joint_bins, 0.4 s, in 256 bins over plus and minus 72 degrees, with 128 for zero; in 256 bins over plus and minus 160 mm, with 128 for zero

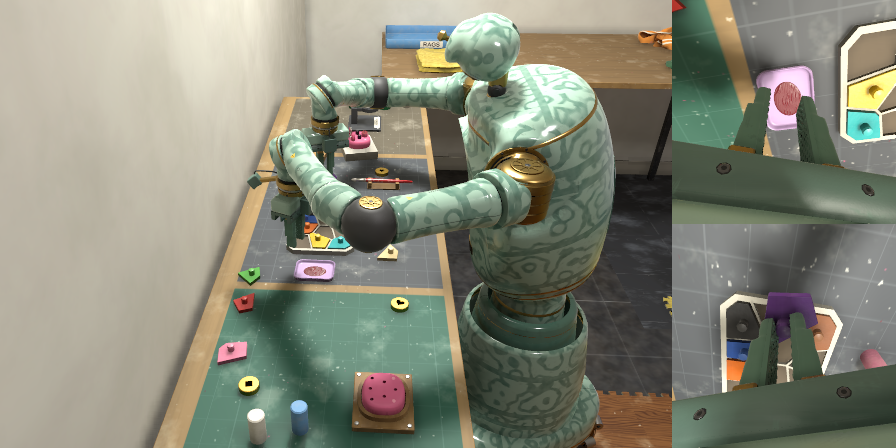R joints 94 33 -66 106 134 -138 9, 529 -143 103, 1 0 -100, -92 -38 -1, 13. L joints 110 33 -89 95 128 -112 76, 570 144 94, 1 -1 -100, -38 -92 0, 25. Torso joints 158. Camera 402 1234 847, 6 -84 -55, -100 -7 -1

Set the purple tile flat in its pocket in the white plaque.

128 100 124 115 123 126 82 0 116 143 147 113 125 113 42 57 128
